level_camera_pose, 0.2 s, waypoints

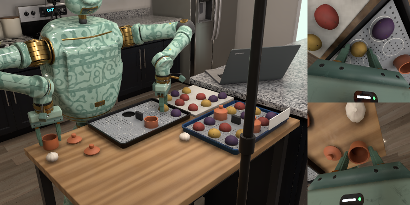R -408 563 1007, 0 100 0, -87 0 -49, 57. L 26 564 1285, 0 100 1, -25 1 -97, 53. Base. Camera 596, -1 39 92, 100 3 0
R398641502500600500413500451057 L507641571500600501475501403053 B500500500

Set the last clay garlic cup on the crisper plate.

R400634504500600500413500451052 L507637572500600501474501403053
